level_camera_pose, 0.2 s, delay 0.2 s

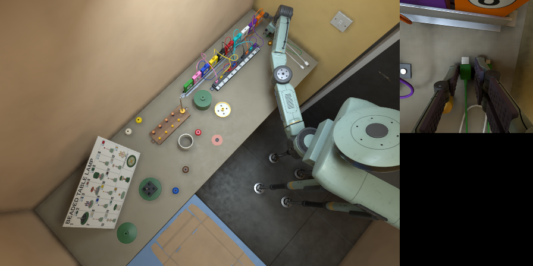R 442 1410 980, -10 98 18, 62 -8 78, 24. Base. Camera 1440, 1 97 23, 100 -1 0
R610853495490598518562492578024 B500500500

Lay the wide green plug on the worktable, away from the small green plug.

R610855495490598519562492578024
